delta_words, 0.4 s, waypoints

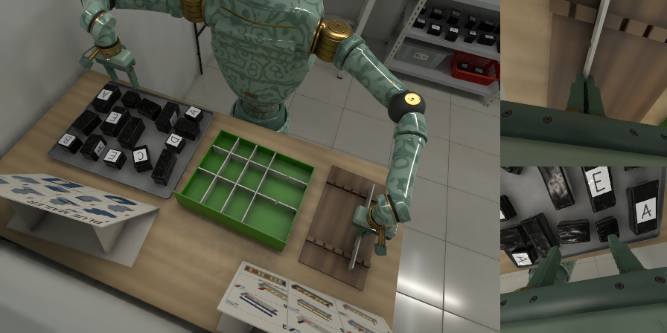R -388 699 711, 0 100 -1, -93 0 37, 70. L 377 840 248, 1 100 0, -91 1 42, 3. Base. Camera 880, 4 87 49, 100 -4 0

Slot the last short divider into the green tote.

R right 0 L up 14 away 1 close 3 B500500500
